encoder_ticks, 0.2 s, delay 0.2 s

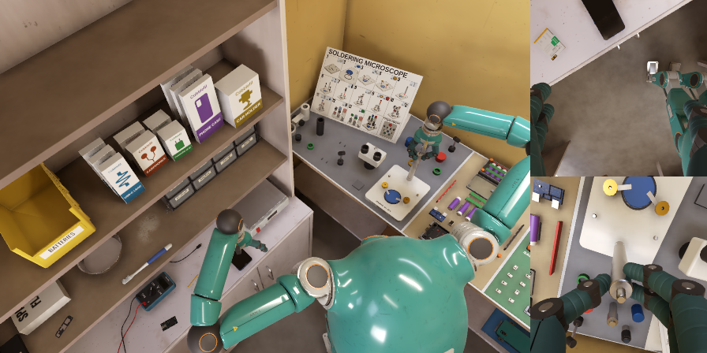R joints 147 82 -121 108 -62 78 168, 459 -280 184, 0 0 -100, 57 82 0, 11, tips 0 -15 145, 12 13 146, -12 14 147. L joints 124 138 -80 138 -63 104 -62, 223 421 205, 0 0 -100, 0 -100 0, 126, tips 0 75 145, 12 -74 147, -12 -74 147. Torso joints 430. Base. Camera -253 332 1350, 55 -3 -84, -19 -98 -9
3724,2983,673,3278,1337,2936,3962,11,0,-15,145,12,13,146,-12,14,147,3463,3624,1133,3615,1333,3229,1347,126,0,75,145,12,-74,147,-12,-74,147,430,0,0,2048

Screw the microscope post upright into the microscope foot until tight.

3717,2985,681,3275,1335,2940,3913,18,0,-19,145,12,17,146,-12,18,146,3463,3623,1133,3615,1333,3229,1347,126,0,75,145,12,-74,147,-12,-74,147,430,0,0,2048
